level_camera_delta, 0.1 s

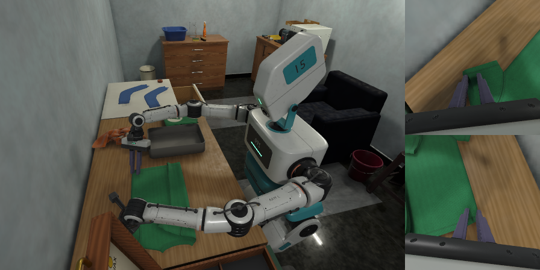R -314 795 795, -7 93 -37, -98 0 20, 19. L -308 794 475, -48 84 24, 45 0 89, 24. Base. Camera 1592, 1 58 81, 100 -2 0

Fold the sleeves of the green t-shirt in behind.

R502505500500500500497 L502506503500500499494
